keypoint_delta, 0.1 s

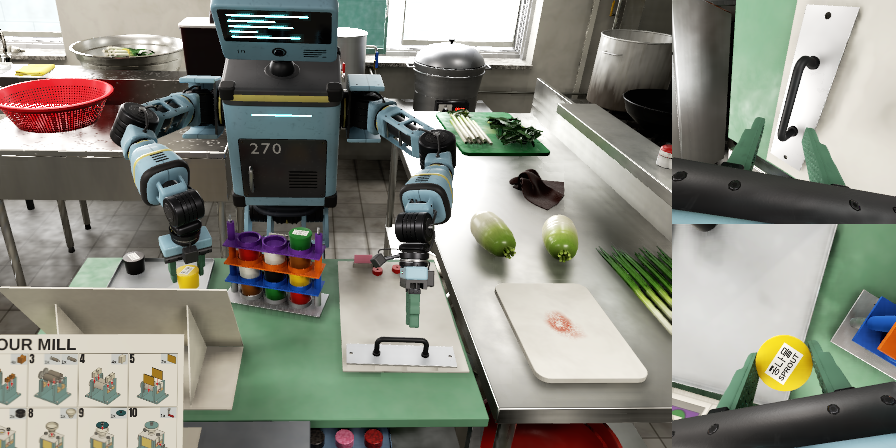R -340 778 1172, -11 97 22, 87 -2 49, 55. L 192 792 1023, 0 85 -52, 1 52 85, 44. Base. Camera 1733, 1 47 88, 100 -3 0

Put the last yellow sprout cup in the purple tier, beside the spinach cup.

R525461498511502476478502499 L500500500 B500500500
